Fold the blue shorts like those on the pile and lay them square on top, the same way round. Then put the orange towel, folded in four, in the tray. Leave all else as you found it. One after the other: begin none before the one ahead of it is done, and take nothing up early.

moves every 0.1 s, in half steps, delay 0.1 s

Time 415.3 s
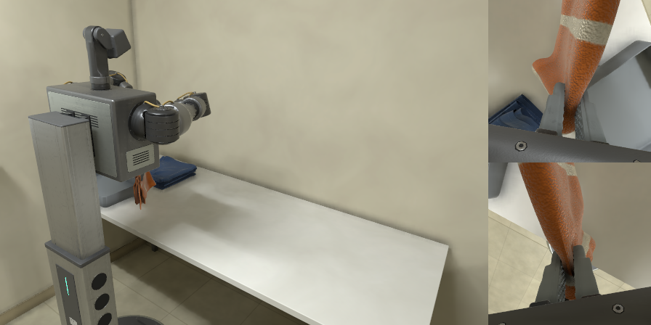C521 R382667616486599503598514513011e449579616 L377667656487599493402486487012e338570684

B500500577
B500500581
B500500584
B500500584
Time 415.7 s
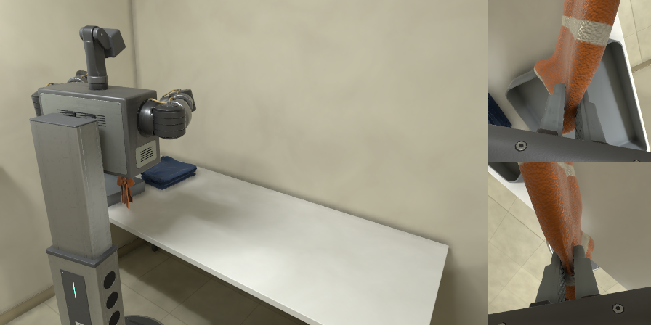C521 R365667617486599499593514535011e430579631 L351667655489599490407486466012e307570673

R500498498 L498498498 B500500584
B500500584
B500500582
L500500500 B500500577
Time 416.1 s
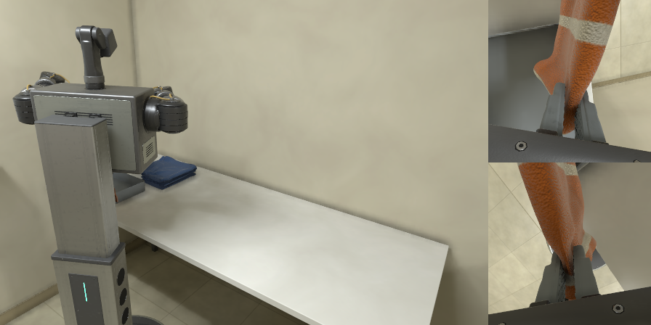C521 R347667613486599496581514556011e407579643 L324667647491599487418486444012e276570654

B500500574
B500500568
B500500561
B500500554
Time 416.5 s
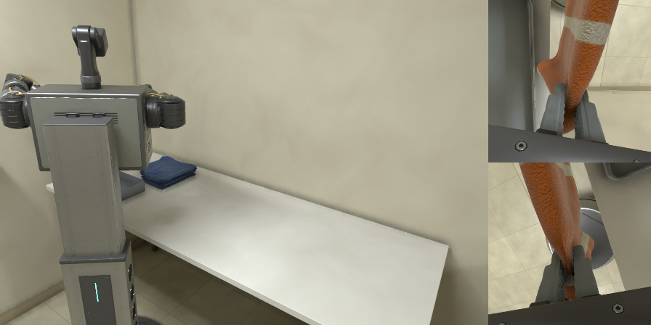C521 R330667605488599493566514574011e379579649 L300667632495599486434486426012e250571626

B500500547
L504498502 B500500538
R504500500500500502500 B500500529
B500500519
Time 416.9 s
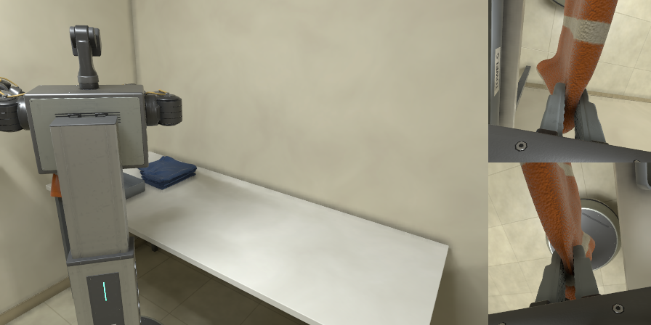C521 R323667600489599491557513581011e369579649 L290667623496599485443486419012e243570614

B500500510
R502500502 L502500502 B506500502
B518500499
R500500504 B534500499
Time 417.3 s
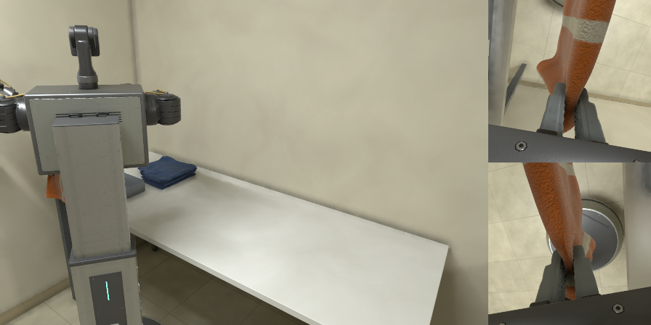C521 R321667599488599491554514583011e364579653 L287666622497599486446486417012e240570612

B547500500
B555500500
B557500500
B552500500
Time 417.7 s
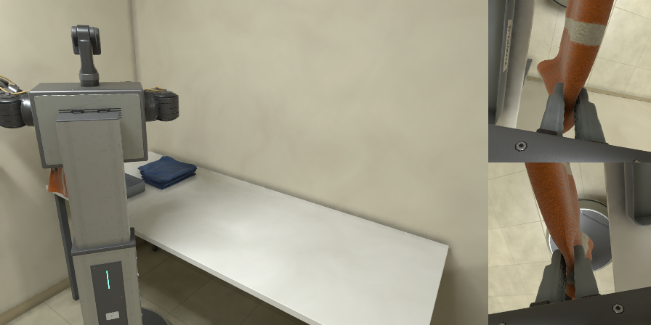C521 R314667620488599491554514583011e358579673 L280667642497599485446486417012e233571632

B543500500
B528500500
B513500500
hold
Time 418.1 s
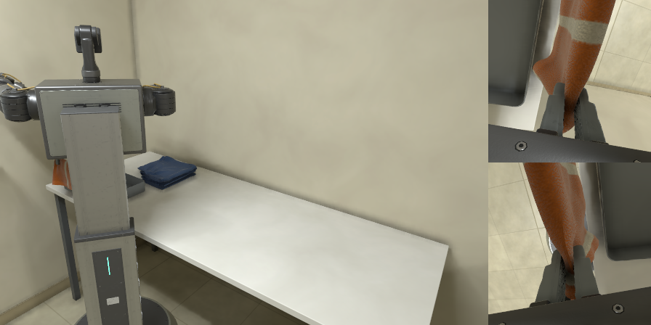C521 R310667635488599491554514583011e354579685 L276667657497599485446486417012e229570644

hold
hold
hold
hold
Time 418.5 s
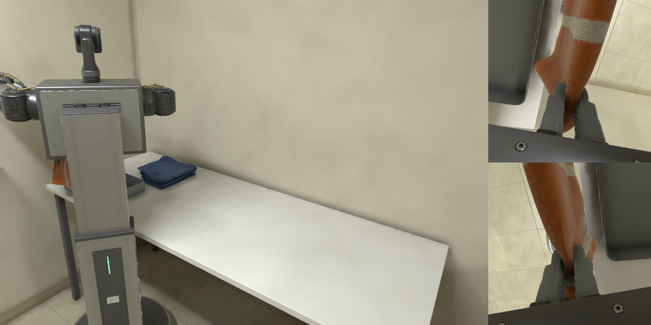C521 R310667634488599491554514583011e354579685 L276667656497599486446486417012e229570645

hold
hold
hold
hold
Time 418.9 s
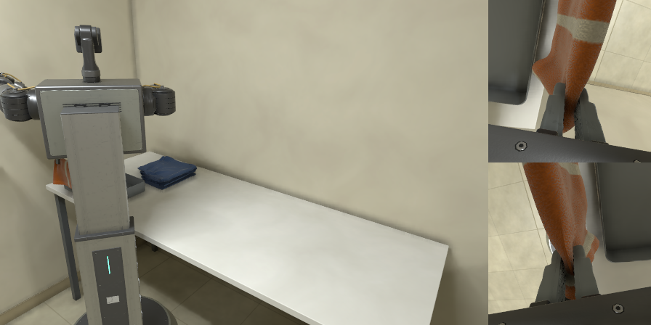C521 R310667635488599491554514583011e354579685 L276667657497599485446486417012e229571645

hold
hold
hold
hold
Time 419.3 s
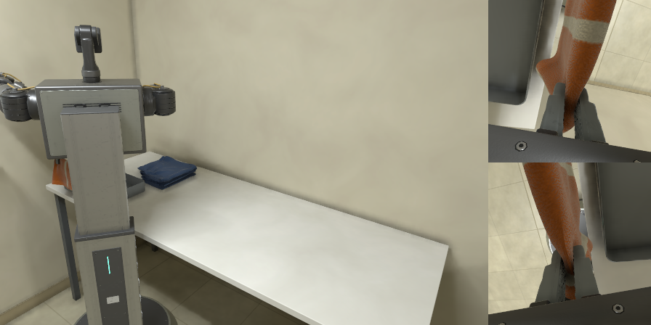C521 R310667634488599491554514583011e354579685 L276667657497599485446486417012e229571645

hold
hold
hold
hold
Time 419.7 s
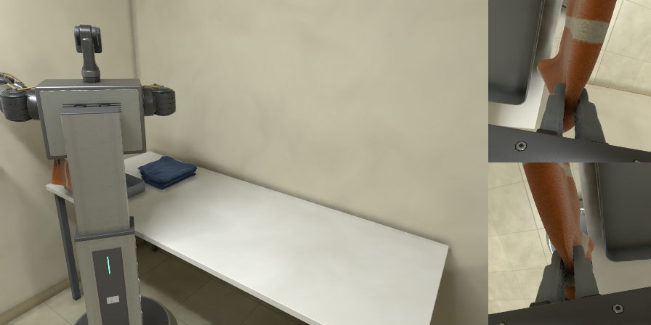C521 R310667634488599491554514583011e354579685 L276667656497599485446486417012e229570645

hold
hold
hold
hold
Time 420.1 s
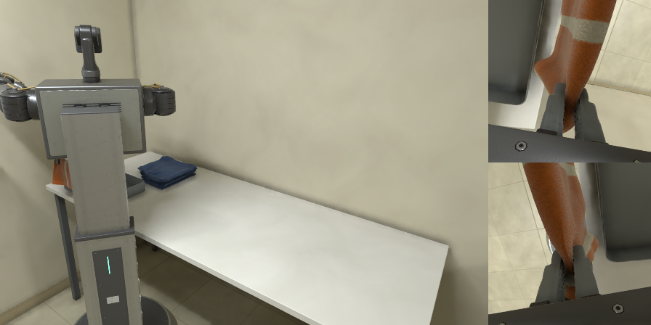C521 R310667634488599491554514583011e354579685 L276667657497599485446486417012e229571645

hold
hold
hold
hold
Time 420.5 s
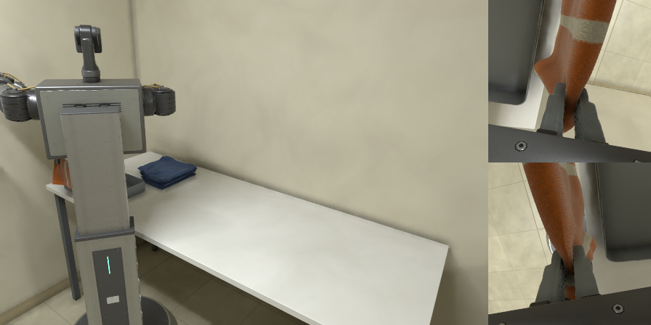C521 R310667634488599491554514583011e354579685 L276667657497599485446486417012e229571645

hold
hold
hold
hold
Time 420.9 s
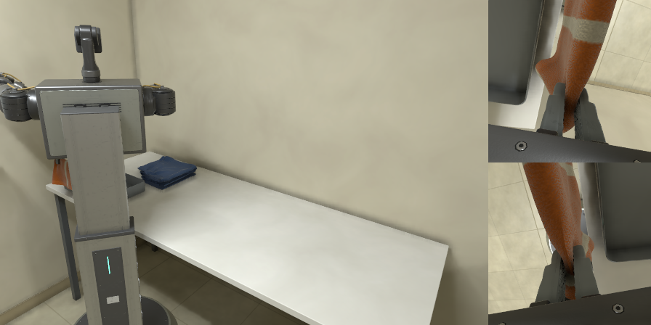C521 R310667634488599491554514583011e354579685 L276667657497599485446486417012e229571645

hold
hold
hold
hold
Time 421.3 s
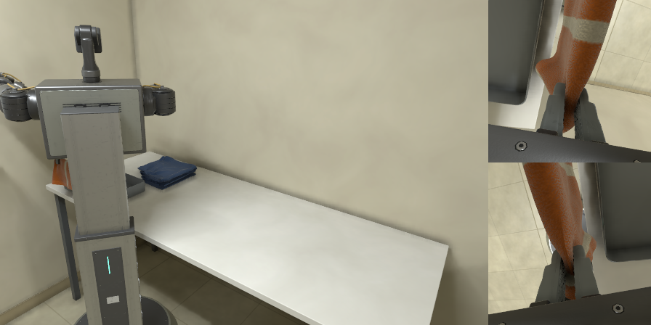C521 R310667634488599491554514583011e354579685 L276667657497599485446486417012e229571645

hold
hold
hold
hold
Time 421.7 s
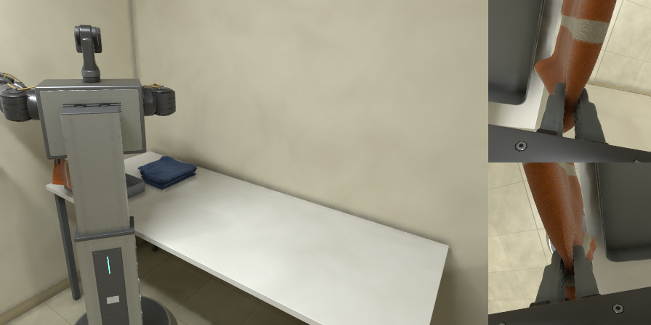C521 R310667634488599491554514583011e354579685 L276667657497599485446486417012e229571645

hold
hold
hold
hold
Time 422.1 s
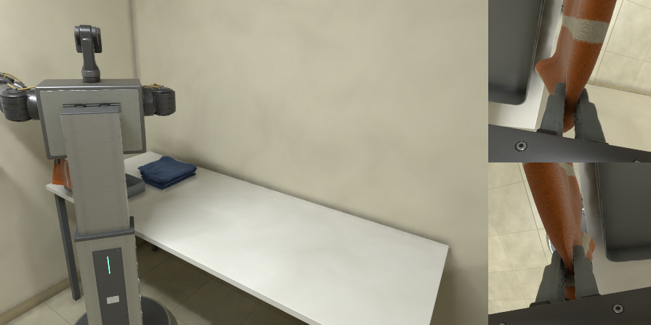C521 R310667634488599491554514583011e354579685 L276667657497599485446486417012e229571645

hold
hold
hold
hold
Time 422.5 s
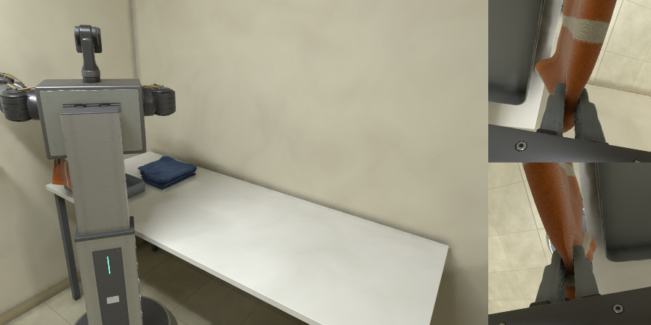C521 R310667634488599491554514583011e354579685 L276667657497599485446486417012e229571645

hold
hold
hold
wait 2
R496506494498500502500 L496506496498500502500
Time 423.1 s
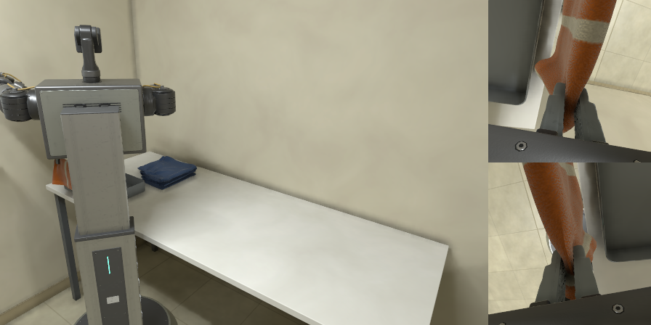C521 R310667634488599491554514583011e354579685 L276667657497599485446486417012e229571645

R492510490 L492512490e504496502
R488514488496500502500 L490514488498500504500e504492504
R488512488496502502500 L490512490498502502500e508492504
R494508492 L494506492498502502500
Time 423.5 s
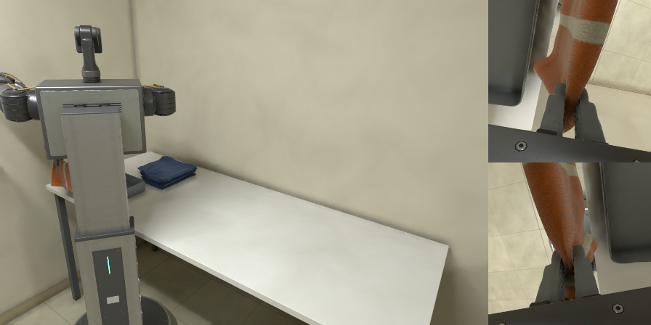C521 R308669632487599489554516583011e353582684 L274669655495599484446484417012e230570645

R498502496500500502500 L498502498
hold
L500500500
hold
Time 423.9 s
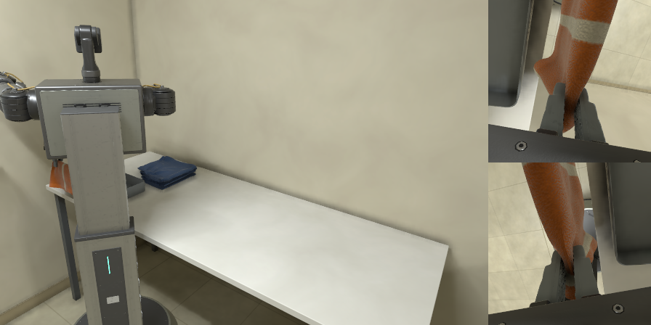C521 R307670632486598489554517582011e353583684 L274670654494598483445483418012e230569646

R500502500 L500502500
R502514500e502516502 L500514500e500514500
R502532500e502532502 L500530500e500532500
R500546500e502546500 L500544500e498546498
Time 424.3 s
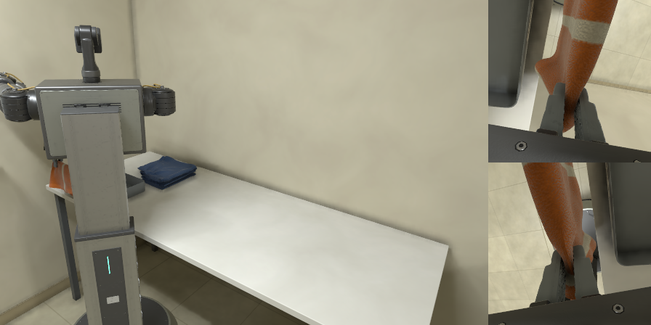C521 R307671632486598489554517582011e353584684 L274671654494598483445483418012e230571646

R500548500e500546500 L500548500e500546500
R500544500e500546500 L500546500e500544500
R500530500e502534502 L500530500e500532500
Re502516502 L500512500
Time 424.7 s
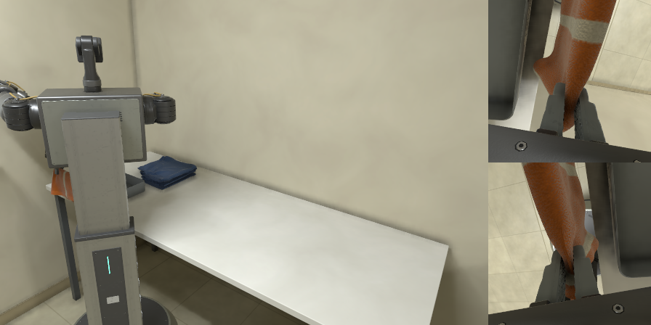C521 R307681632486598489554517582011e353593684 L273681654495598483445483418012e230580646

R502502498
hold
hold
hold
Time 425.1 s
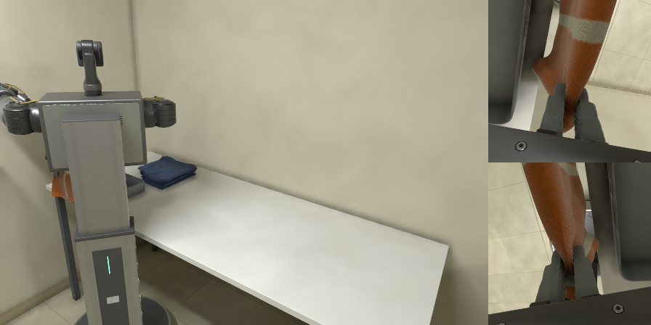C521 R308682632486598489554517582011e353595684 L273682654494598483445483418012e230582646

R504502506 L504502506498498500500
R508504512498500502500 L508504512
R513508521496500502500 L513508521496500502500
R517510525494498502500 L517510527
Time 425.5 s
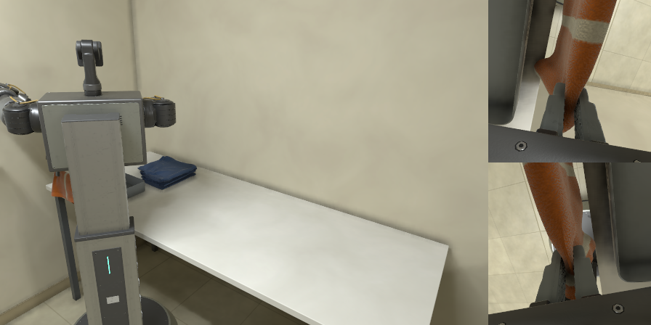C521 R308683633486598489554517582011e354596685 L274683655495598482446482418012e231583646

R519514531494498504500 L519512531496500504500
R521516533 L521516533496498504500
R521518533496500504500 L521518533494498504500
R521520533494500504500 L521520533496500504500
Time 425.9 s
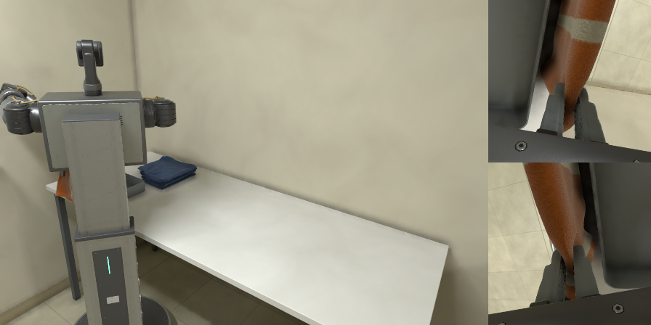C521 R312685639484598485554521582011e362599691 L278685661493598479446479418012e238585652

R521520533492500504500 L521520531496500504500
R521518533494500504500 L521518533496500504500
R523514533494500504500 L523514533494500504500
R523512533496500504500 L523512535
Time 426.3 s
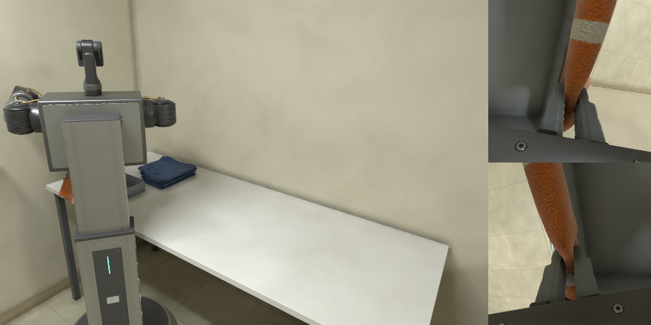C521 R316690646481596481553526581011e375603697 L283690669490596475447474419012e249589658

R525510535496500504500 L523512535496500502500
R525510535496500504500 L523510535496500504500
R523512535494500502500 L523512535496500504500
R523514535496500502500 L523512535496500504500
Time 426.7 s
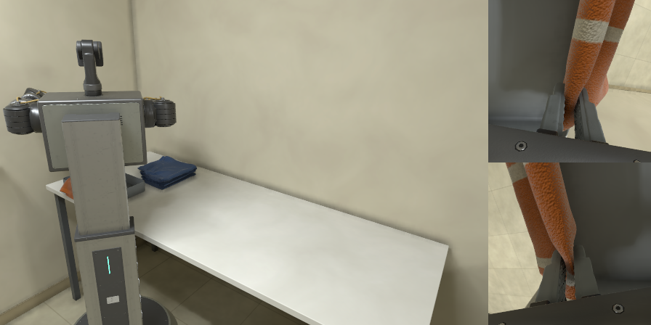C521 R321692653479595478552530580011e385605701 L288692676488595472448470420012e260592663

R523516535496500502500 L523514535
R521516533 L521516535498500502500
R519516531498500502500 L519516531498500502500
R519514527498500502500e530502507 L517516527498500502500
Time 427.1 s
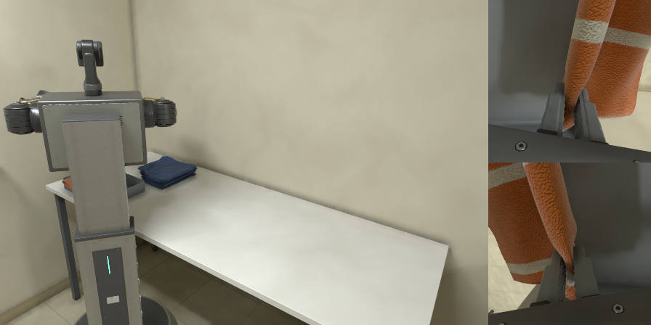C521 R325695660478594475552533579011e391607703 L292695682487594470448467421012e268594665

R515512521 L515512521
R509508514498500502500 L509508516
R504504508 L504504508
hold
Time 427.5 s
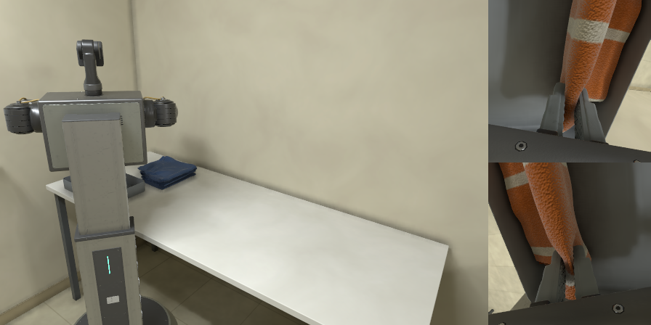C521 R329698664477594474552534578011e396607704 L295697687486594469448466421012e276597667

hold
L500500500498500500500
hold
hold
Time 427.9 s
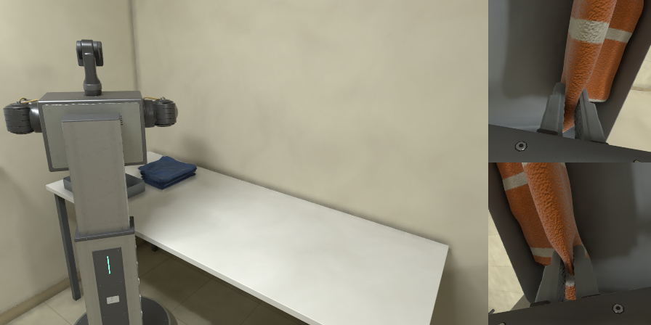C521 R329698665477594474552534578011e397608704 L295698687486594468448466421012e277598667

hold
R502504502 L502502502
R506508506 L506506506
R510512512 L510512512
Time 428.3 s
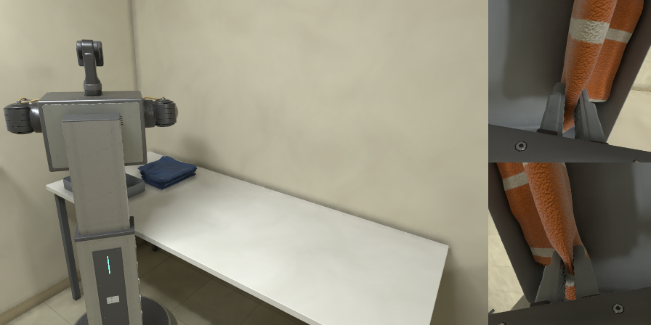C521 R329698665477594474552534578011e397608704 L295698687486594468448466421012e277598667

R513514519500500500500 L511516518502500500500
R515518523 L513518523
R517520525502500498500 L515520525
R517522525 L517522525502500498500
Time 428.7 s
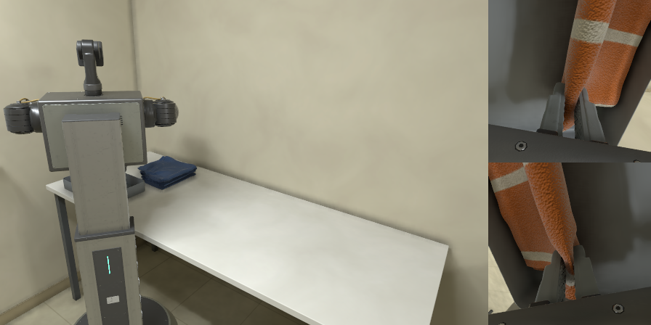C521 R332702669477594475552534578011e400609704 L298701691487594469448466421012e285602667

R517520525504500498500 L517520527504502498500
R515518523504500498500 L515518525506500498500
R513516521504500498500 L513516521
R511512516 L509514516504500498500
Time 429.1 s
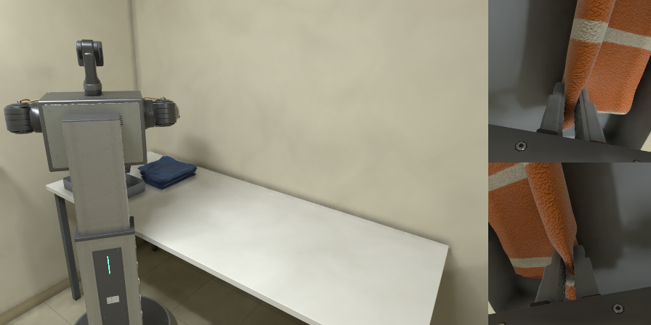C521 R335706674478595477553531579011e402611704 L301706696488595471448469420012e293607667

R508510512502500498500 L510510512
hold
hold
hold
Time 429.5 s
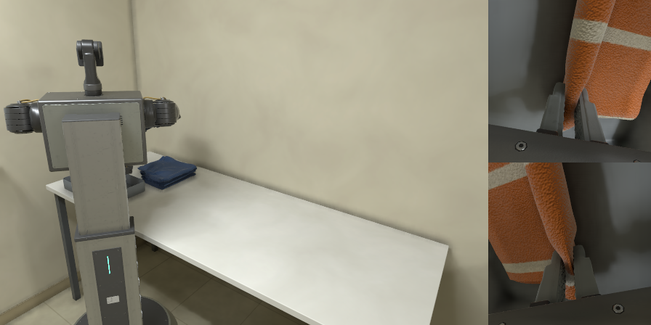C521 R336707676479595478553530580011e403611704 L303707698488595472447470420012e296609666

hold
hold
R504500504502500498510 L502500504502500498510
R506498508506500496522 L504500508504500496521
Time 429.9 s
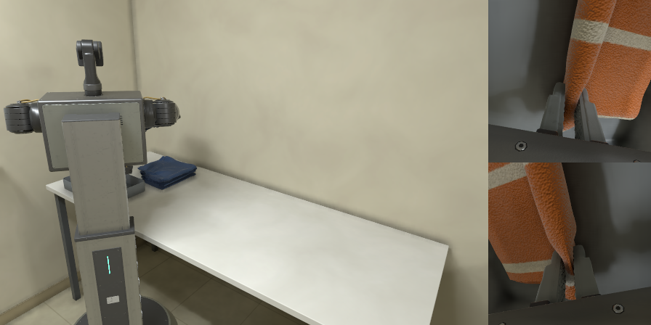C521 R336707676480595478553529580011e403611704 L302707698488595473447471420012e295609666

R508496512508498494500 L508498512508500494500
R509496514510498494531 L509496516510500492533
R511496518512500492500 L511496518512500492500
R513496519514500491516 L513496519514500491518
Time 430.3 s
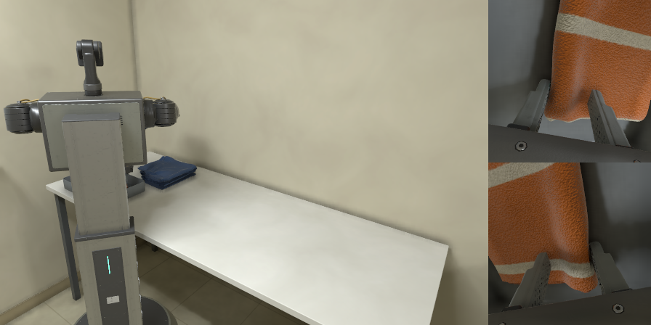C521 R338707679484598485554521582050e401608705 L304707702493598479446479418049e290607667

R513496521514500491500 L513494519514500491500
R511494518512500492506 L511494518512500492506
R507496514510500494500 L509496514510500494500
R506498508506500496500 L508496510506500494500
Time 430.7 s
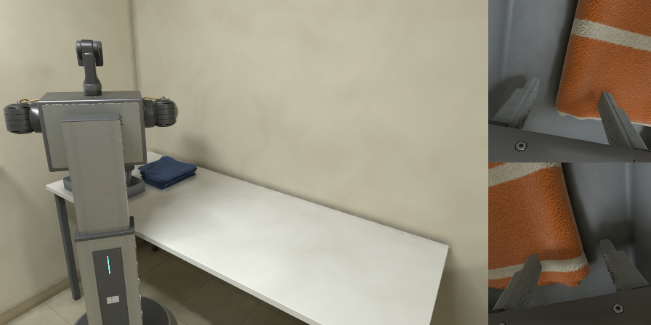C521 R341706683490599494555511583068e398606705 L307706705498599488445489417068e284605667

R504498504
R502498502
L500500500502500500500
hold
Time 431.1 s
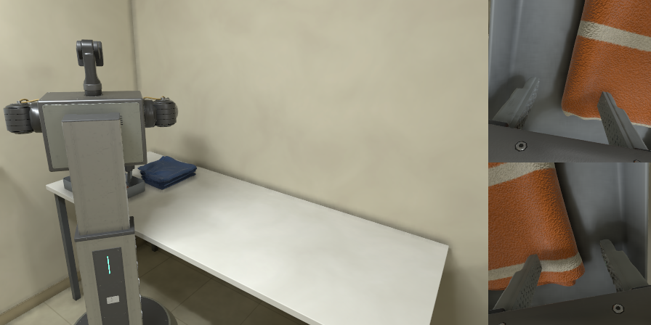C521 R341706684490599495555509583068e397605705 L307705706500599489445491417068e283604667

L500500500
hold
R500494500502500498500 L500494500
R500484500 L500482500
R498468498502500498505 L498468498502500498505
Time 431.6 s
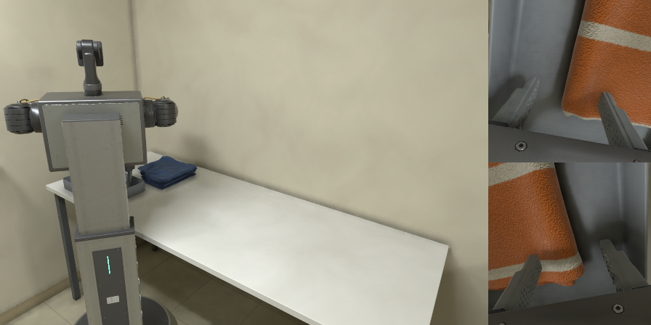C521 R341705684491600496555508583068e397604705 L307705706500599490445491417068e282603667

R498454498504500498500 L498454496504500498500
R496442496504500498509e486450503 L496442494504500498509e462450498
R496434494504500496500 L496434494504500496500e460444498
R496430492504500496506 L494432492504500496506
